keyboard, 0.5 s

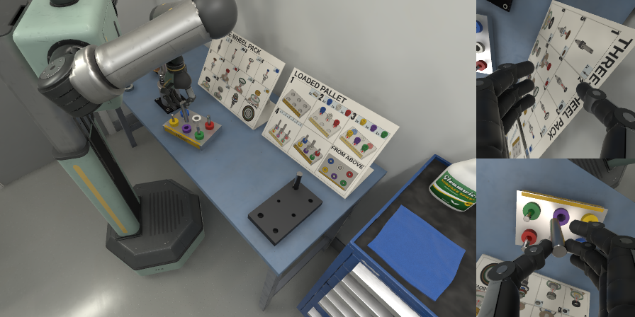R -205 683 802, 0 100 -1, -95 0 31, 12, tips 0 -12 145, 23 25 146, 0 18 145, -23 25 146. L -85 542 1129, -1 100 -1, 46 1 89, 50, tips 0 34 145, 23 -33 146, 0 -33 146, -23 -33 147. Base. Camera 1667, 0 78 62, 100 0 0

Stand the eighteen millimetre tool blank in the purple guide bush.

R> a8 f33 w10 q2 x12 L> x1
